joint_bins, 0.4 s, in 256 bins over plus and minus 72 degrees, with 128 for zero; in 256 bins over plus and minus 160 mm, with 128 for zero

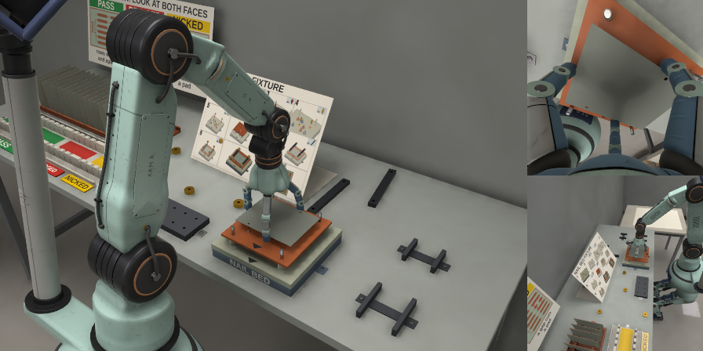R joints 5 1 127 2 41 85, 331 -31 94, 0 0 -100, -2 -100 0, 128, tips 0 -67 148, 66 37 147, -64 37 147. Torso joints 179. Base. Camera -422 -606 853, 65 51 -56, 60 -80 -4

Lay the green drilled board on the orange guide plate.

128 129 130 128 125 127 203 128 128 128 128 128 128 128 128 128 128 128 128 128
